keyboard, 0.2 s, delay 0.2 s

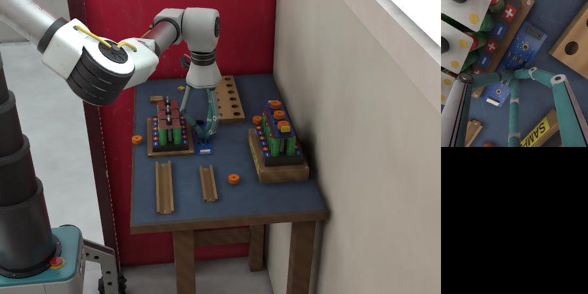R -44 790 1277, 0 100 0, 99 0 14, 0, tips 0 -6 200, 5 2 200, -4 2 200. Camera 804, 0 55 84, 100 1 0

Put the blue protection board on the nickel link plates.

> d6 s9
